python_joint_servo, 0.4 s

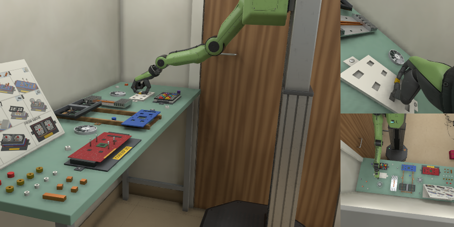R joints 30 3 45 -33 -2, 658 -196 7, 10 -7 -99, 99 0 10, 3, tips 17 34 106, 19 60 108, 7 44 66, -10 41 57. Torso joints 824. Base. Camera -4 1564 454, 26 -92 -28, -96 -28 3
arm.servo_j([0.531, 0.052, 0.792, -0.576, -0.030])
arm.gripper.move(0.003)
arm.move_thumb(0.017, 0.034, 0.106)
arm.move_index(0.019, 0.060, 0.108)
arm.move_middle(0.007, 0.044, 0.066)
arm.move_ring(-0.010, 0.041, 0.057)
torso.move(0.824)
base.move(0.000, 0.000, 0.000)

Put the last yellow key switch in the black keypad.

arm.servo_j([0.436, 0.056, 1.014, -0.701, -0.024])
arm.gripper.move(0.000)
arm.move_thumb(0.018, 0.037, 0.104)
arm.move_index(0.019, 0.056, 0.106)
arm.move_middle(0.007, 0.044, 0.063)
arm.move_ring(-0.010, 0.042, 0.057)
